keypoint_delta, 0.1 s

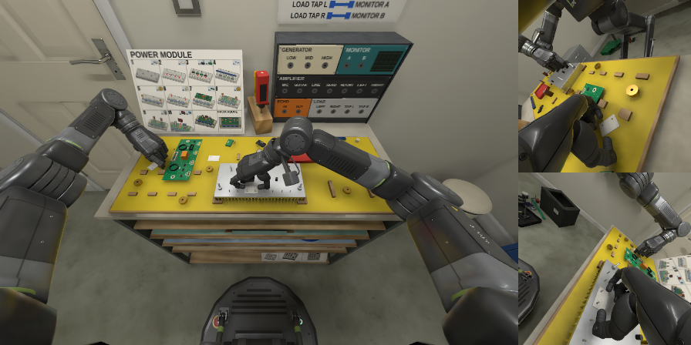R -24 447 283, -1 100 -2, -100 -1 1, 22, tips 17 21 107, 17 71 108, 6 46 63, -10 43 56, -22 42 50. L -368 479 406, 0 100 0, -83 0 56, 22, tips 16 -21 106, 17 -72 107, 6 -43 74, -10 -40 66, -21 -39 60. Base. Head 0 45. Camera 487, 0 79 61, 100 0 0

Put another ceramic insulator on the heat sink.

R500501500496501500505501500i500499500m500500500r500499500l501499500 L500501500505499496494499504t501495500i501505500m500500500r500500500l500500500 B500500500
